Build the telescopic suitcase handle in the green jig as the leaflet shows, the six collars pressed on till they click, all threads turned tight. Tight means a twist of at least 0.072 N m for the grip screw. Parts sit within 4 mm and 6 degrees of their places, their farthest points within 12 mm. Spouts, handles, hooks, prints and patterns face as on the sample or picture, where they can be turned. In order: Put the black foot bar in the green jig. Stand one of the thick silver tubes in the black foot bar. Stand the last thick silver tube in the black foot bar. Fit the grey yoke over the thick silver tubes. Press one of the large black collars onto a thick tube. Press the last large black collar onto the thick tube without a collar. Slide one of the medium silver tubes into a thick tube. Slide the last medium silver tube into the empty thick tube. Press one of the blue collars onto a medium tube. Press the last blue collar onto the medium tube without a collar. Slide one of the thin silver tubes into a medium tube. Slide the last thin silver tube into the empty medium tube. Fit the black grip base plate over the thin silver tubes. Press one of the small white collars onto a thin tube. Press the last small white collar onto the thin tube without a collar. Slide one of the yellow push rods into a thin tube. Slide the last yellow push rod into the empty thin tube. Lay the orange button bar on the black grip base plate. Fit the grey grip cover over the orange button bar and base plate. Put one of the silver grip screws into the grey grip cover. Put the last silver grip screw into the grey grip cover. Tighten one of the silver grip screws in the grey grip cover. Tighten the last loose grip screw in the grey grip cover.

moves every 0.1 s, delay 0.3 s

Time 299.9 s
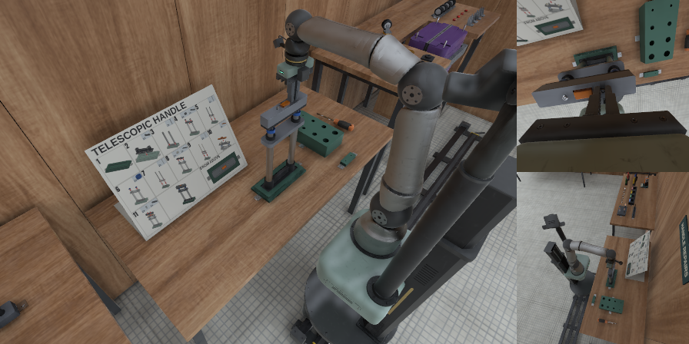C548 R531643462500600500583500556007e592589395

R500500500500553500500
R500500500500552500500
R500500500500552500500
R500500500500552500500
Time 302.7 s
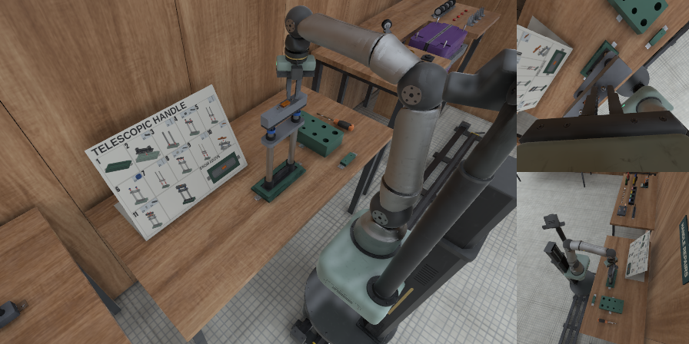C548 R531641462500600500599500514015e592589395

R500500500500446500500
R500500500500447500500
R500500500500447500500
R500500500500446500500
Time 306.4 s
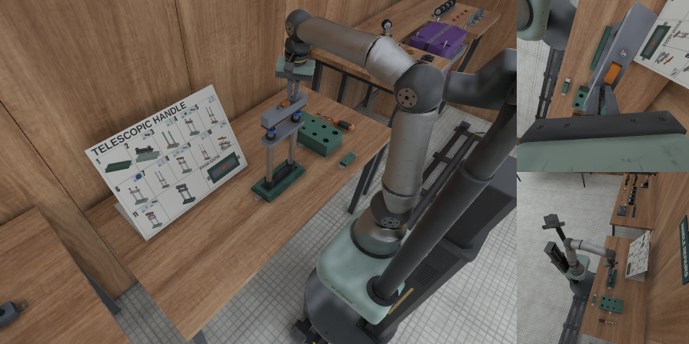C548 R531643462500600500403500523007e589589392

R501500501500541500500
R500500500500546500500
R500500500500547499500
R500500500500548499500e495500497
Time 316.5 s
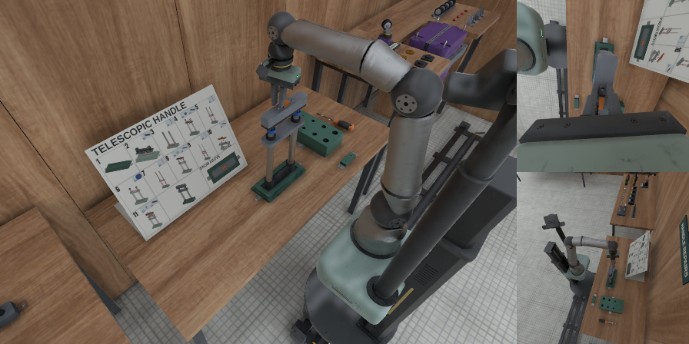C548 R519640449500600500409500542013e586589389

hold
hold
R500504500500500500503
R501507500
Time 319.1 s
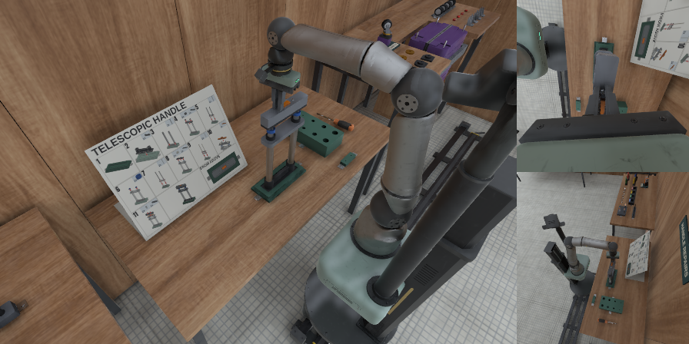C548 R519643449500600500422500563008e587589389

R500500500500552500500
R499500500500552500500
R500500500500553500500
R500500500500552500500e497501496
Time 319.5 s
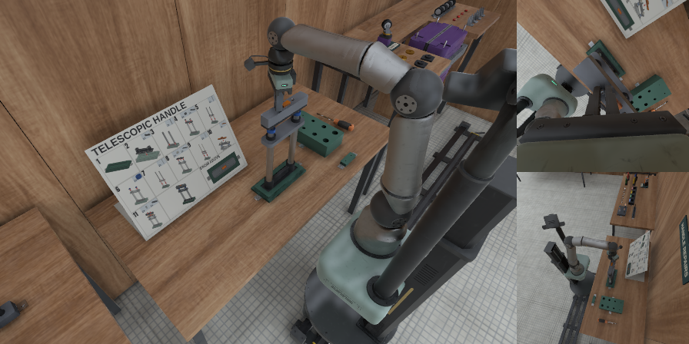C548 R519643449501600500491500600008e586589388

R500500500500552501500
R499500499500552500500
R501500500500553500500
R500500500500553500500
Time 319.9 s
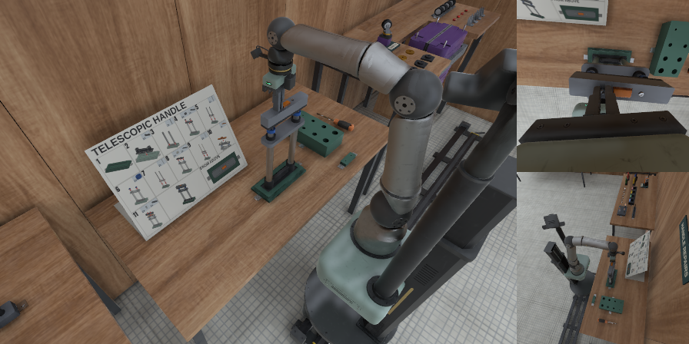C548 R519643449501600500564500577008e585589388

R500500500500552500500e496500496
R499500500500552500500
R500500500500552500500
R501500501500552500500
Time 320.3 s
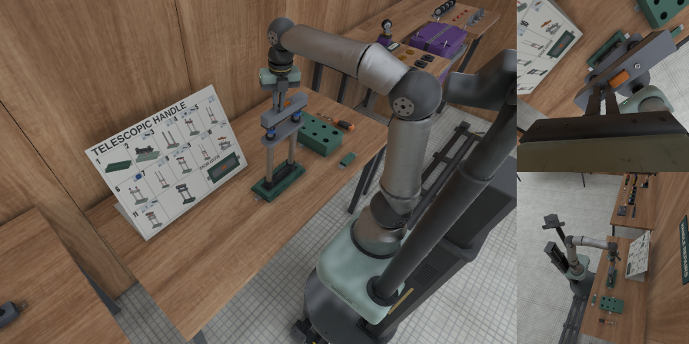C548 R519643449500600500600500498008e584589386

R500500500500552500500e494502494
R500500500500553500500
R500500499501553499500
R500500500500540499500
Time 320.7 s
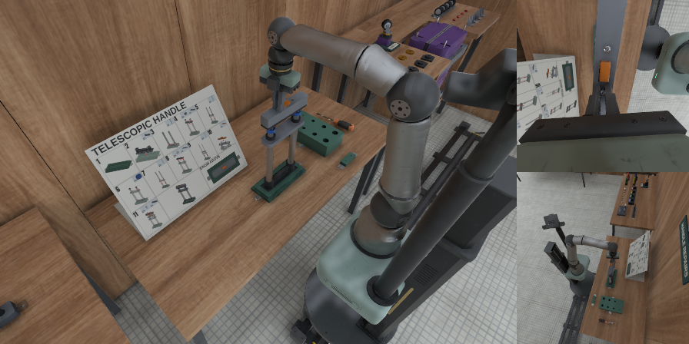C548 R519643449500600500576500435008e583590386

R500499500500519500500
hold
hold
hold
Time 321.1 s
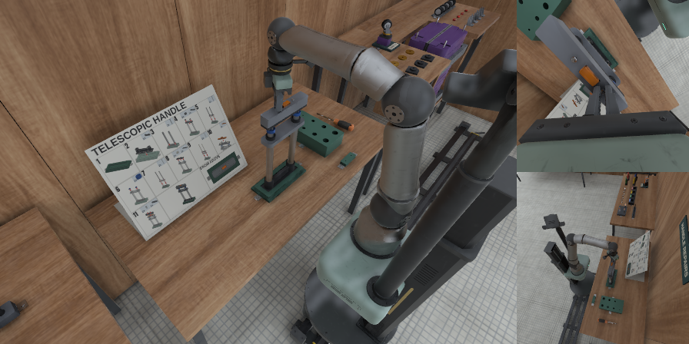C548 R519643449500600500513500401008e580591383

R500500500
R500500500500500500510
R500500500500500500508
hold
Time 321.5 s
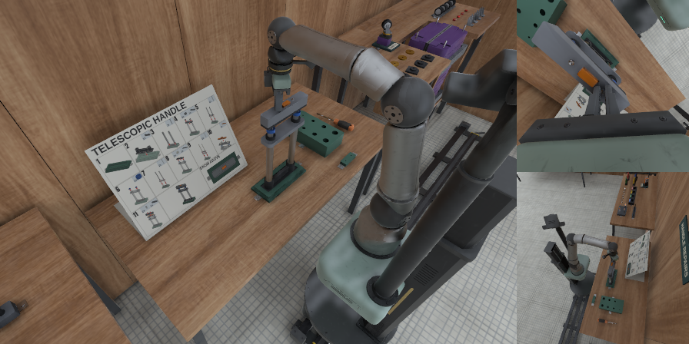C548 R519643449500600500509500400008e580590383

hold
R500499500500498500500
R500495500500491500500
R500492500500479500500
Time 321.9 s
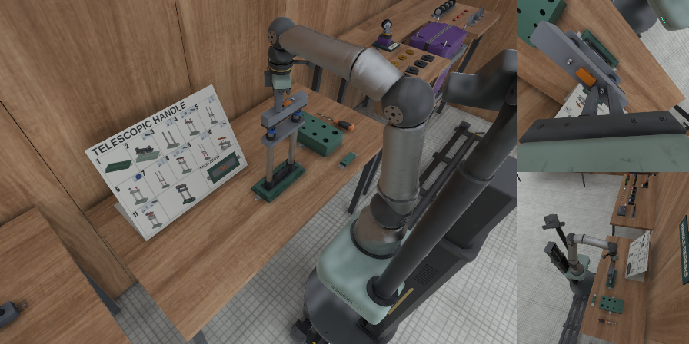C548 R519643449500600500509500400016e580590383

R500495500500463500500
R500499500500452500500
R500500500500448500500
R500500500500447500500
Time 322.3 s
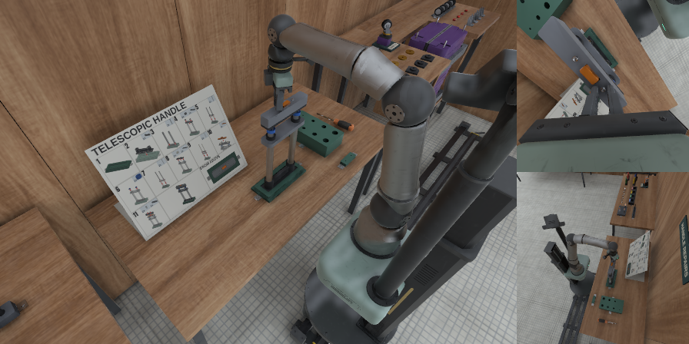C548 R519641449500600500525500403016e581590383

R500500500500446500500
R500500500500446500500
R500500500500446500500
R499500500500446500500
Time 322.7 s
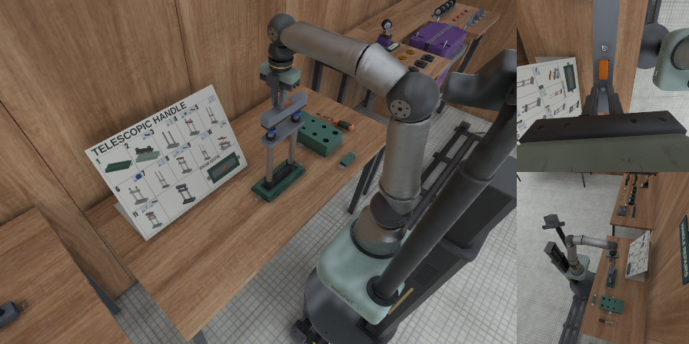C548 R519641449500600500590500456016e584590387

R500500500499446500500
R500500500499446500500e499500499
R500500500500447500500
R499500499500446500500
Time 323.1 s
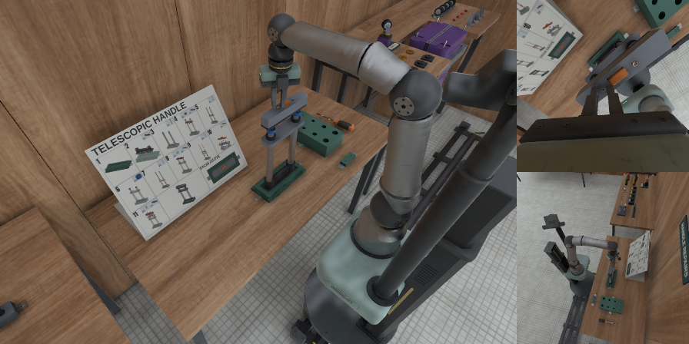C548 R519641449500600500597500526016e585589388

R500500501500446500500
R500500500500446500500
R500500500500446500500
R500500500500447500500
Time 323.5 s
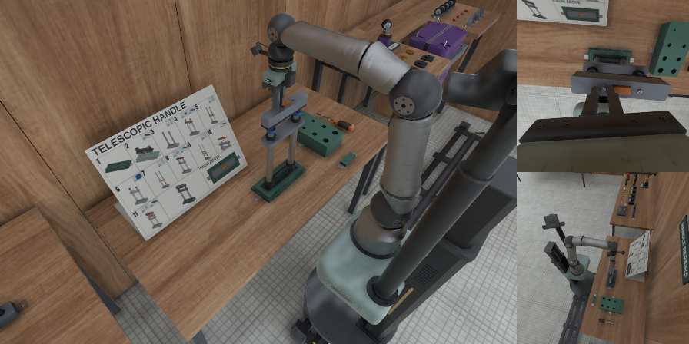C548 R519641449500600500548500588016e585589388

R500500500500447500500
R501500500500446500500
R500500500500446500500
R500501500500451500500
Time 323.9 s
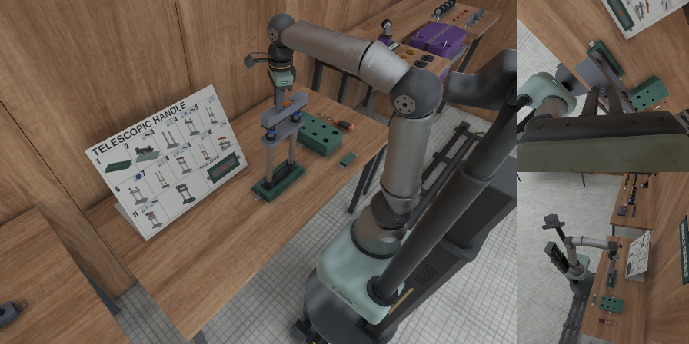C548 R519641449500600500459500591016e586589389

R500505500500464500500
R500508500499478500500
R500505500499490500500
R500501500500497500500
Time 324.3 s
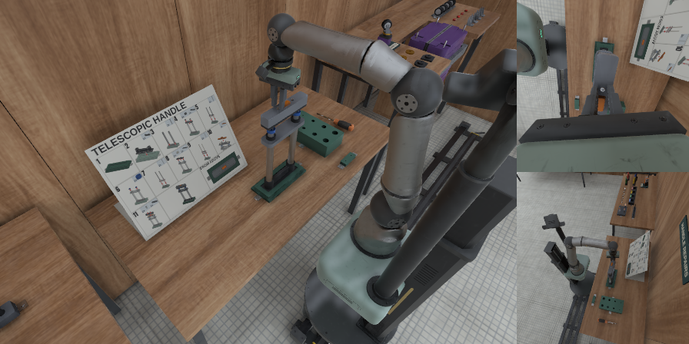C548 R519641449500600500411500545016e587589389

hold
hold
R500500500500500500484
hold
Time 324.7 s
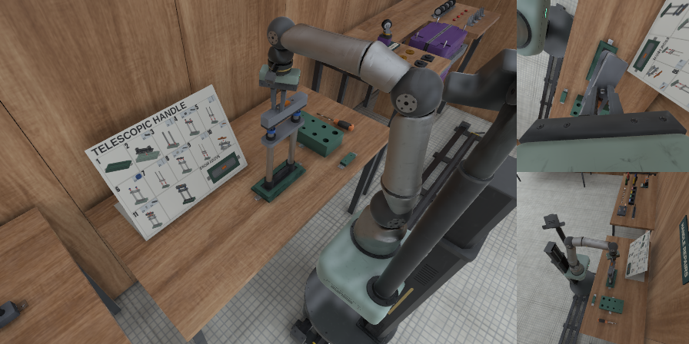C548 R519643449500600500403501525016e587589390

hold
hold
R500500500500507500500
R500500500500527500500
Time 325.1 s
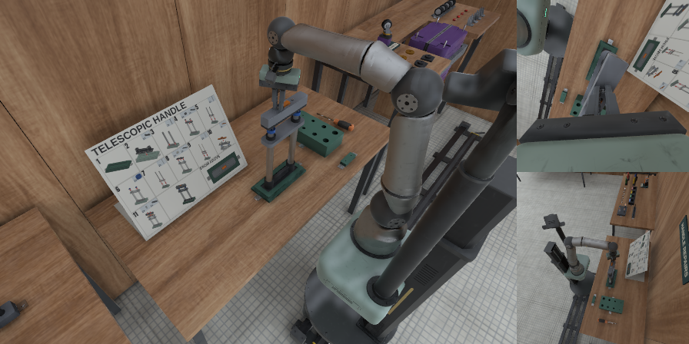C548 R519643449500600500403500525008e587589389

R500500500500544500500e497500497
R500500500500551500500
R499500499500552500500
R500500501500553500500
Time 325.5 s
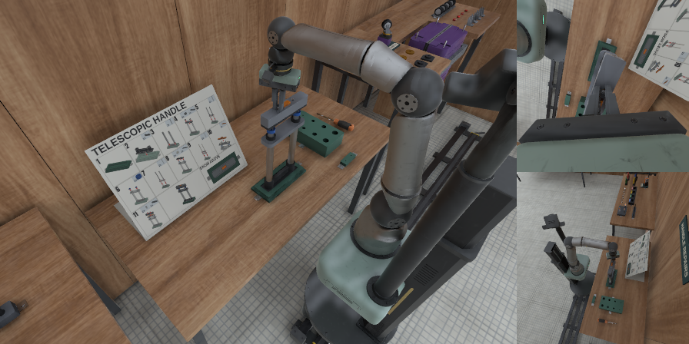C548 R519643449500600500414500551008e586589389

R500500500500552500500
R500500500500552500500
R500500500500552500500
R500500500500553500500
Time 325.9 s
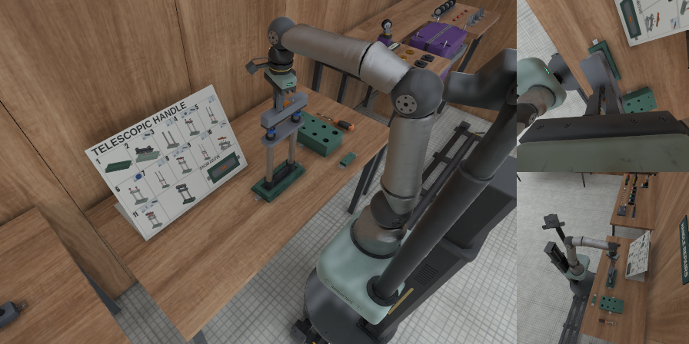C548 R519643449500600500466500594008e586589389

R500500500500553500500
R500500500500552500500e496501496
R500500500500552500500
R500500499500552500500
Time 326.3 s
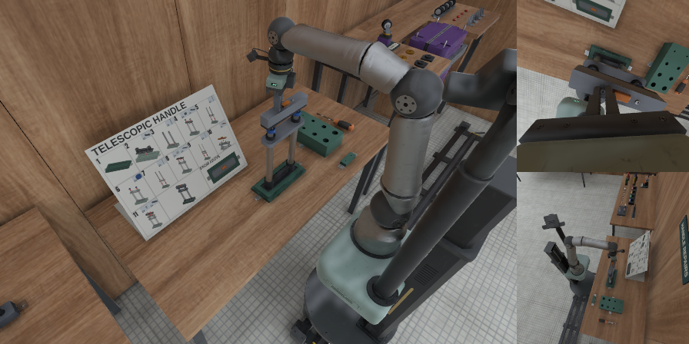C548 R519643449500600500543500590008e586589388

R501500501500552500500
R500500500500552500500
R499500500500553500500
R500500500500553500500e494501495
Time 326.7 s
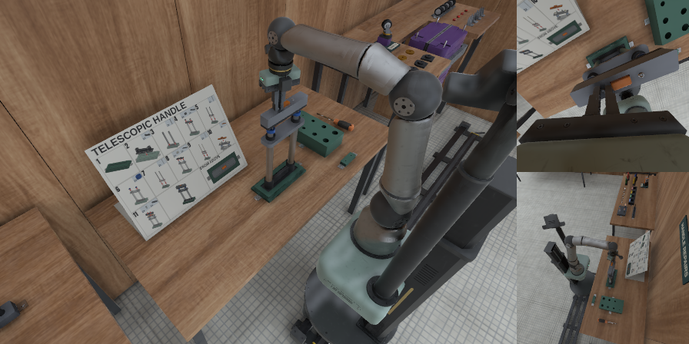C548 R519643449500600500597500524008e585589387

R500500500500552500500
R500500499500552500500
R500500500500552500500
R500500500500552500500
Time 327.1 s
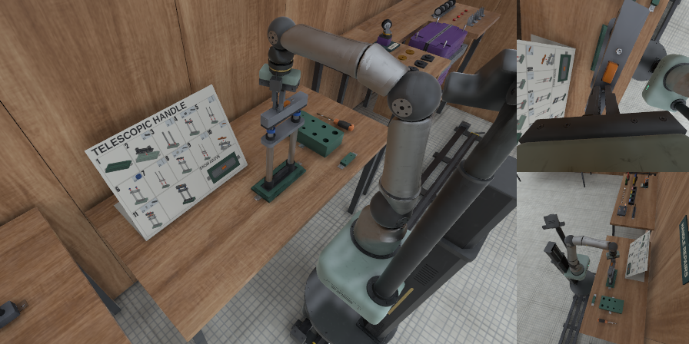C548 R519643449500600500590500456008e584590386

R500500500500546500500
R500500500500526500500
R500500500500508500500
hold
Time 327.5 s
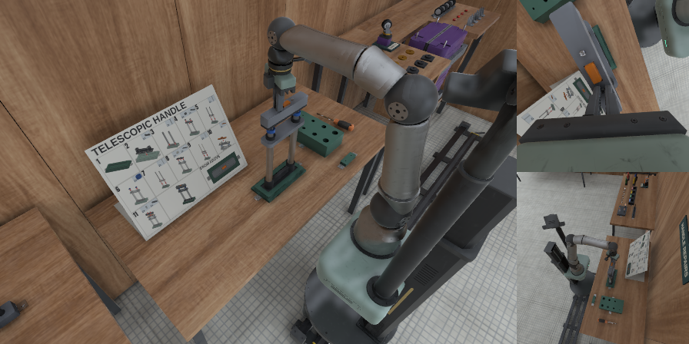C548 R519643449500600500532500405008e582590384

hold
hold
R500500500500500500510
R500500500500500500508
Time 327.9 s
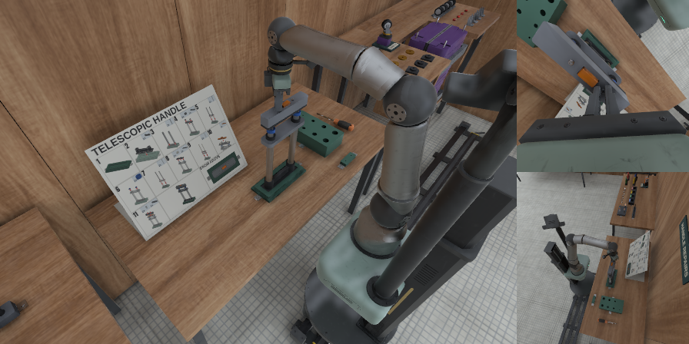C548 R519643449500600500509500400008e581590384

hold
hold
R500499500500498500500
R500495500500490500500
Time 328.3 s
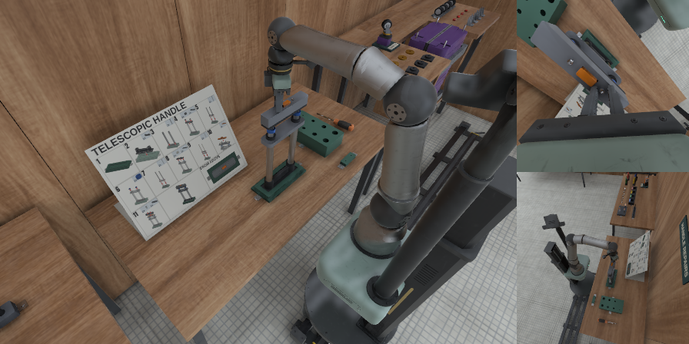C548 R519643449500600500509500400016e581590384

R500492500500479500500
R500495500500464500500
R500499500500452500500
R500500500500447500500
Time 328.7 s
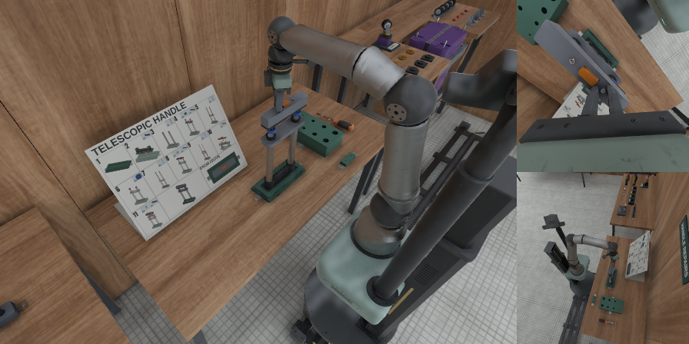C548 R519642449500600500520500402016e582590384

R500500500500446500500
R500500500500446500500
R500500500500447500500
R500500500499447500500
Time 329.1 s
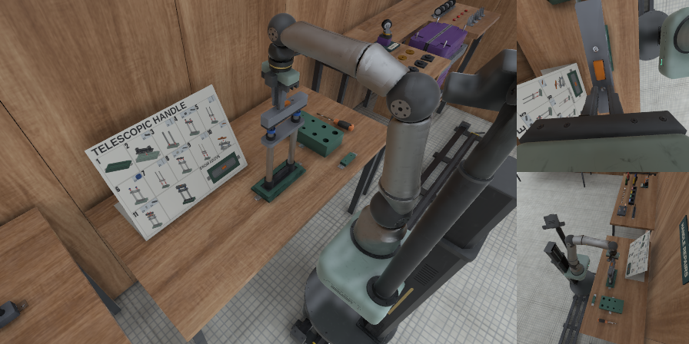C548 R519641449500600500573500431016e584590386

R500500500499446500500
R499500500500446500500
R500500500500446500500
R500500500500446500500e500500499
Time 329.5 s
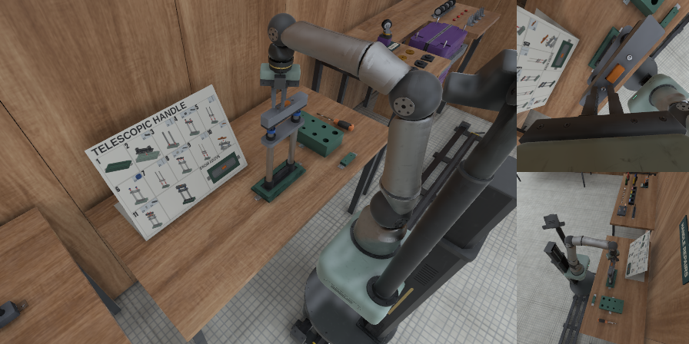C548 R519641449500600500599500515016e585590388

R500500500500447500500
R500500500500447500500
R501500501500446500500
R500500500500446500500
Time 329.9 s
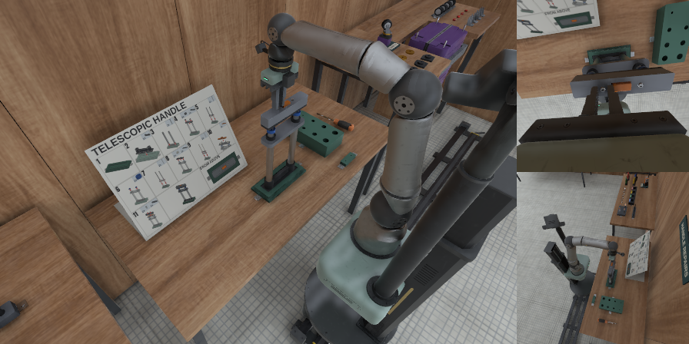C548 R519641449500600500556500583016e585589388

R499500500500446500500
R500500500500446500500
R501500500500446500500
R500500500500447501500
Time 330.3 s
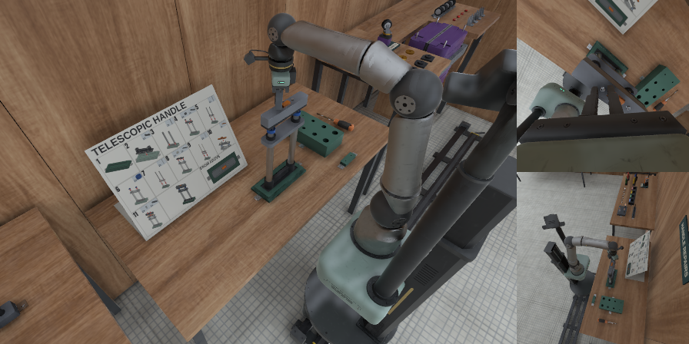C548 R519641449500600500489500599016e586589389

R500501500500451500500
R500505500500464500500
R500508500500478500500
R500505500500490500500
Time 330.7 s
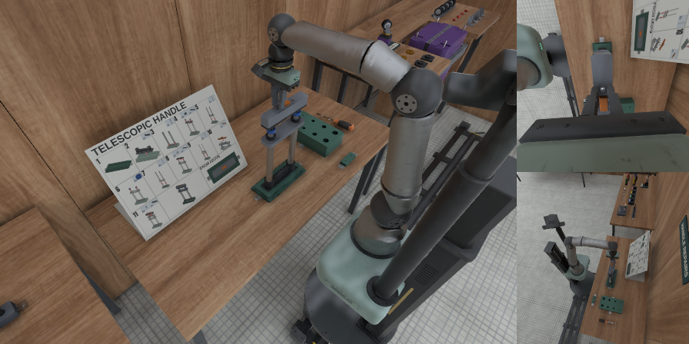C548 R519641449500600500420500560016e587589389

R500501500500497500500
hold
hold
R500500500500500500484
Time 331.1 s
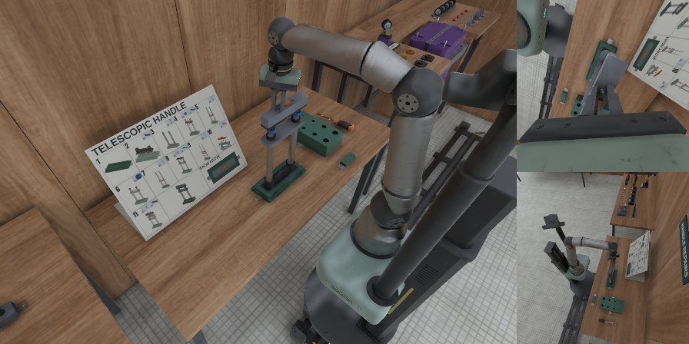C548 R519643449500600500403500526016e587589390

hold
hold
hold
R500500500500507500500
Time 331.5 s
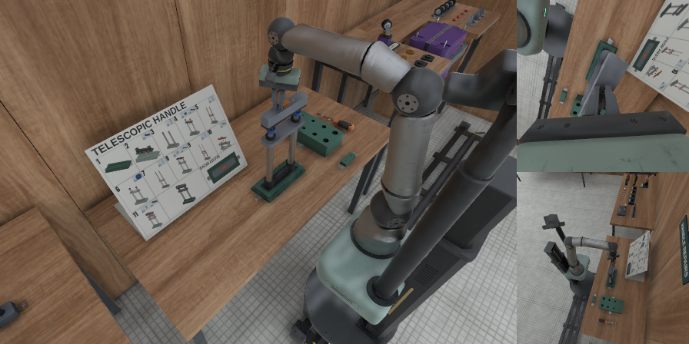C548 R519643449500600500403500525008e587589390

R500500500500527500500
R500500500500544500500
R500500500500551500500e496500497
R500500500500552500500
R499500499500552500500
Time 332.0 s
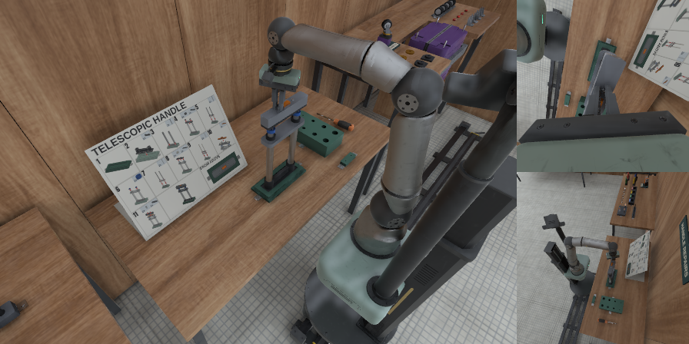C548 R519643449500600500409500542008e587589389

R500500500500552500500
R500500500500552500500
R500500500500553500500
R500500500500553500500
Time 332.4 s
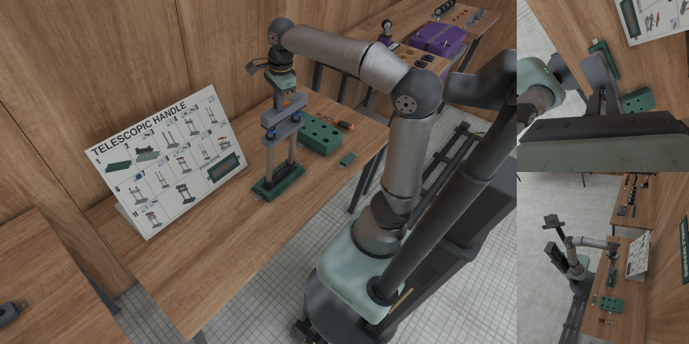C548 R519643449500600500475500597008e586589388

R500500500500552500500
R500500500500552501500
R500500500500552501500e497500496
R500500500500552500500
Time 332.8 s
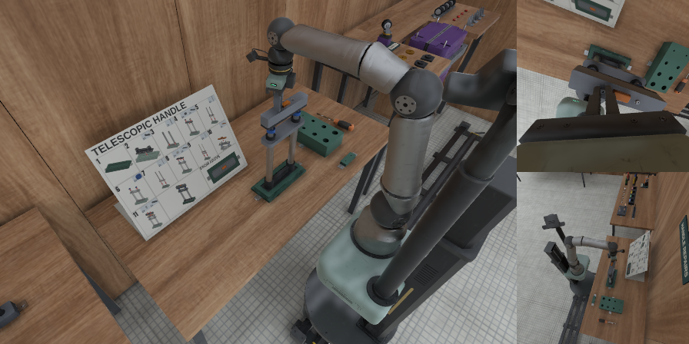C548 R519643449501600500543499590008e586589388

R499500499500553500500
R500500500500553500500
R501500500500552500500
R500500500500552500500
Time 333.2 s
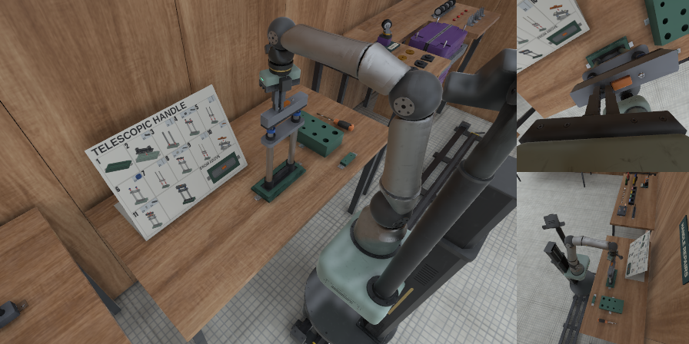C548 R519643449500600500594500534008e585589387

R500500500500552500500
R500500500500552500500
R500500500500553500500e495501495
R500500500500553500500
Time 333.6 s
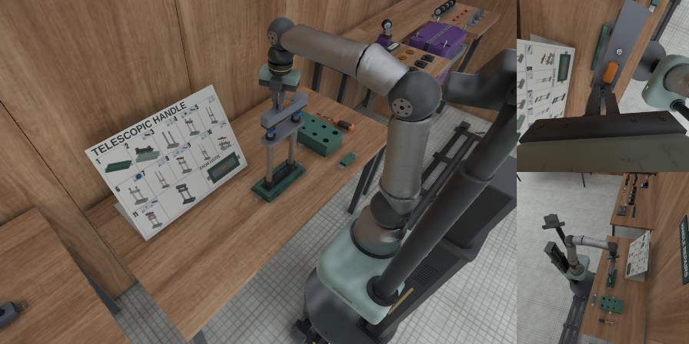C548 R519643449500600500590500456008e584589386

R499500499500545500500
R501500501500526500500
hold
R500499500
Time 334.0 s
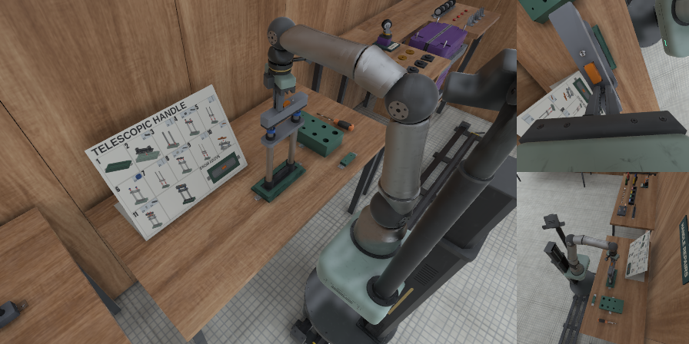C548 R519643449500600500531500405008e582590385

hold
R500500500500500500510
R500500500500500500508
hold
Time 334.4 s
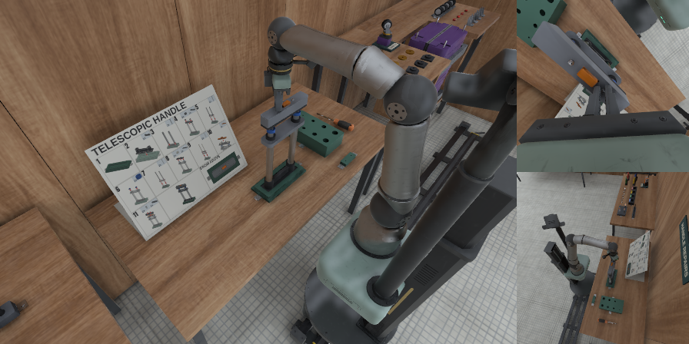C548 R519643449500600500509500400008e581590384

hold
R500499500500497500500
R500495500500490500500
R500492500500480500500
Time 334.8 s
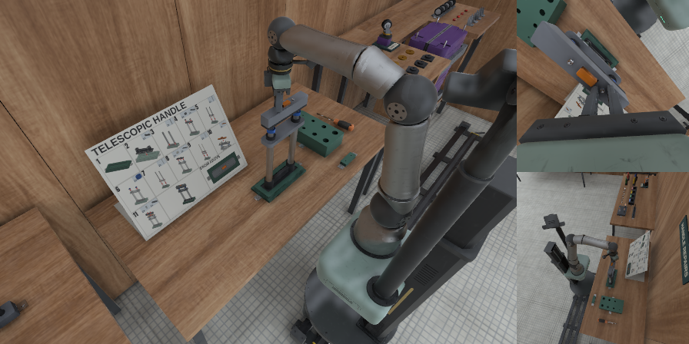C548 R519643449500600500509500400016e581590384

R500495500500464500500
R500499500500452500500
R500500500500447500500
R500500500500446500500
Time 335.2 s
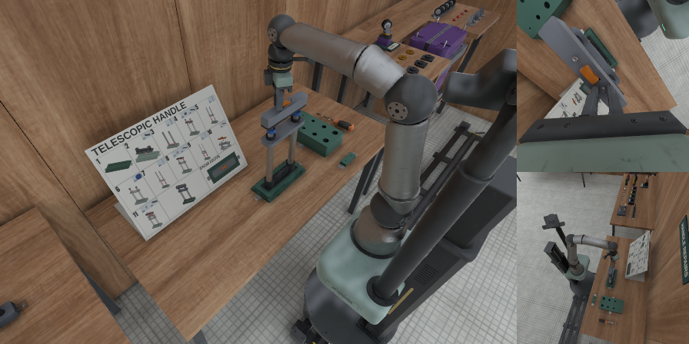C548 R519641449500600500525500403016e582590385

R500500500500446500500
R500500500500447500500
R500500500500447500500
R500500500500446500500
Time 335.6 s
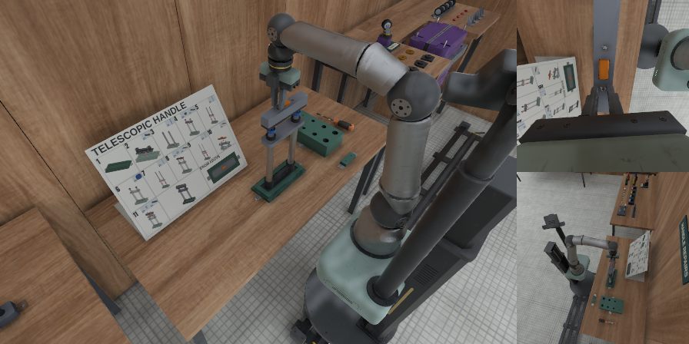C548 R519641449500600500585500448016e584590387

R500500500500446500500e499500499
R500500500499446500500
R500500500499446500500
R501500501500447500500
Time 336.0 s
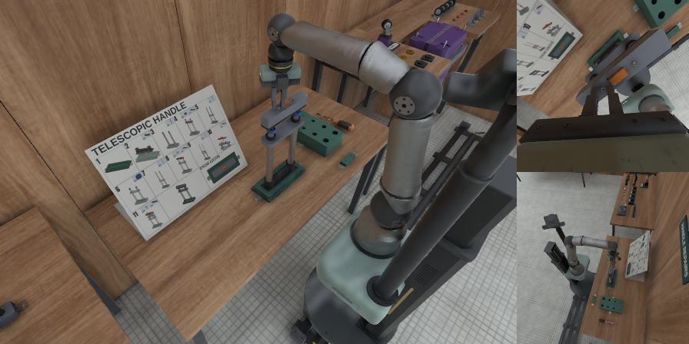C548 R519641449500600500597500526016e585589388

R500500500500447500500
R499500500500446500500
R500500500500446500500
R500500500500446500500
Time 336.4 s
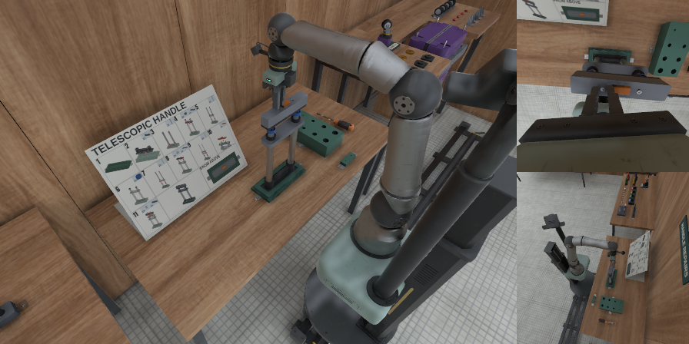C548 R519641449500600500548500588016e585589388

R500500500500446500500
R500500500500447500500
R500500500500446501500
R500502500499450500500
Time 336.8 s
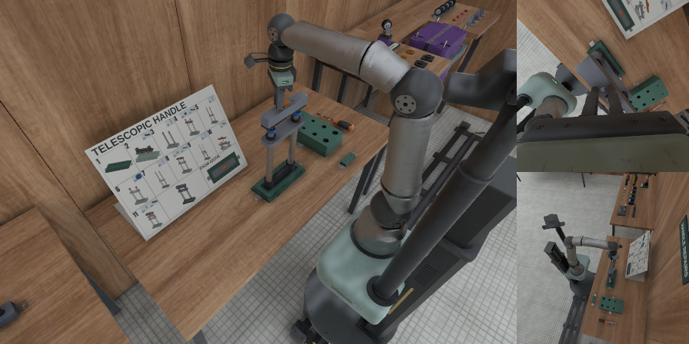C548 R519641449501600500468500595016e586589389

R500505500500464500500
R499507500500478500500
R501505500500490500500
hold
